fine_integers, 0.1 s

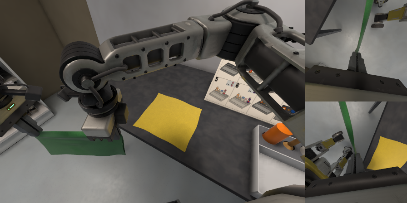R 300 53 201, 0 -1 -100, 97 -23 0, 3. L 354 277 201, 0 0 -100, -97 23 0, 2. Base. Camera 119 -14 512, 67 -13 -73, -19 -98 0
30013,5255,20102,24580,19466,-53,283,35396,27740,20083,19448,-24671,16,234,0,0,0

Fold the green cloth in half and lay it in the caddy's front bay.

29992,5131,20107,24591,19480,-53,544,35380,27625,20100,19462,-24663,-31,0,-2180,31,-567
